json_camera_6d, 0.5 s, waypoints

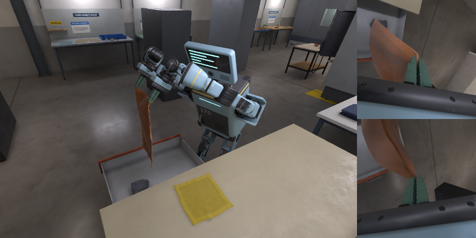R -244 -200 1110, -55 82 18, -68 -30 -67, 3. L -144 -97 958, -55 82 16, -66 -31 -68, 3. Base. Camera 1756, 2 -84 -54
{"right": {"position": [-0.244, -0.200, 1.110], "rotation": [0.497, 0.486, -0.719, -0.675, -0.304, -0.672], "gripper": 0.003}, "left": {"position": [-0.144, -0.097, 0.958], "rotation": [0.511, 0.479, -0.713, -0.664, -0.306, -0.682], "gripper": 0.003}, "base": [0.000, 0.000, 0.000]}

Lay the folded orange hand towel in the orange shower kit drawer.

{"right": {"position": [-0.255, -0.053, 1.205], "rotation": [0.500, 0.486, -0.717, -0.782, -0.102, -0.614], "gripper": 0.000}, "left": {"position": [-0.152, 0.057, 1.058], "rotation": [0.507, 0.476, -0.719, -0.779, -0.104, -0.618], "gripper": 0.000}, "base": [0.000, 0.000, 0.000]}
